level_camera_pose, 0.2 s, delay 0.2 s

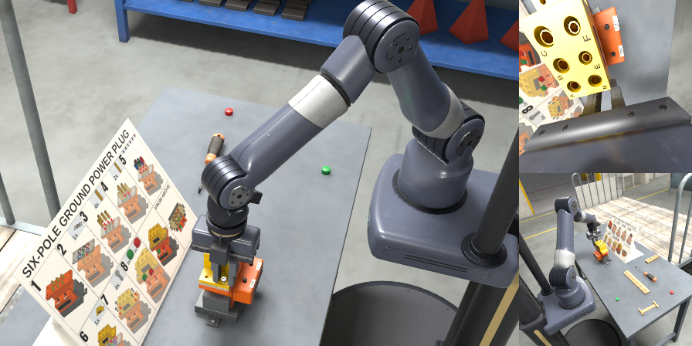R -24 935 738, -2 100 -6, 96 0 -26, 18. Base. Camera 1893, 3 68 74, 100 -4 0
R494734435498600494596500474018 B500500500

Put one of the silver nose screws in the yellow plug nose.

R494728435498600494596500474018
